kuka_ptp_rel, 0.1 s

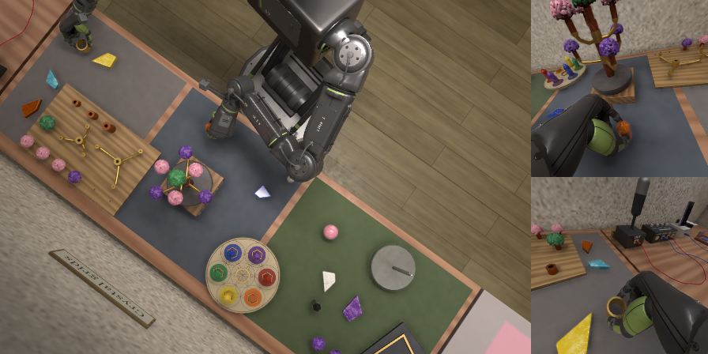R joints 34 65 -46 75 58 -33 58, 561 -492 48, 26 34 -90, 80 -60 0, 21, tips 15 20 124, 15 68 125, 7 43 70, -10 41 62, -21 39 56. L joints 63 26 -96 120 19 -98 137, 423 31 74, 22 -31 -92, -82 -57 0, 10, tips 15 -28 124, 16 -63 125, 7 -44 70, -10 -40 63, -21 -39 57. Torso joints 453. Base. Camera 480 364 1452, -6 -6 -100, -74 67 0

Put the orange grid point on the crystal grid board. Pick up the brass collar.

R: PTP_REL {A1 4.21, A2 -0.50, A3 -1.15, A4 -1.04, A5 2.09, A6 -2.76, A7 -2.47}
R: GRIP(6.1)
R: SET_middle({middle_x 0.0, middle_y 0.0, middle_z -1.3})
R: SET_ring({ring_x 0.1, ring_y -0.1, ring_z -1.2})
L: PTP_REL {A1 2.98, A2 1.82, A3 0.99, A4 2.41, A5 2.94, A6 1.93, A7 -3.08}
L: GRIP(0.0)
L: SET_middle({middle_x 0.0, middle_y -0.1, middle_z -1.8})
L: SET_ring({ring_x 0.1, ring_y 0.1, ring_z -1.4})
